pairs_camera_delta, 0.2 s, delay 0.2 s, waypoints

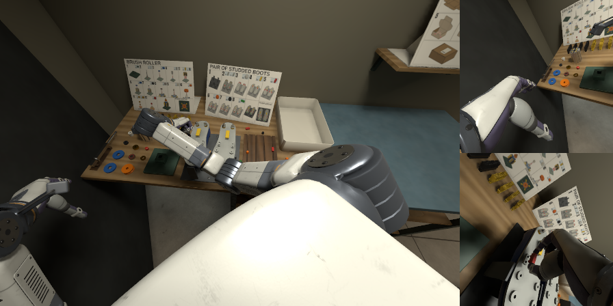R -192 -70 700, 35 56 75, 9 -81 57, 11, tips 15 29 124, 16 64 125, 7 45 63, -10 42 56, -22 42 51. L -437 126 426, -4 41 91, 69 67 -27, 96, tips 15 12 123, 21 -106 124, 4 -106 125, -13 -107 122, -28 -104 102. Base. Head -40 54. Camera 672, 0 -58 -81

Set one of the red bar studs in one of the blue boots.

R: position x=-1 y=+6 z=+7 rotation rx=+0.3 ry=-0.4 rz=+0.1 grip=-11 thumb thumb_x=+1 thumb_y=+14 thumb_z=-4 index index_x=+1 index_y=-12 index_z=-4 middle middle_x=+0 middle_y=+0 middle_z=+0 ring ring_x=+0 ring_y=-1 ring_z=+1 little little_x=+1 little_y=-1 little_z=+1 | L: position x=+0 y=+0 z=-1 rotation rx=-0.5 ry=+0.3 rz=-0.1 | base forward=+0 left=+0 turn_left=+0.0 | head pan=+0.7 tilt=+0.0
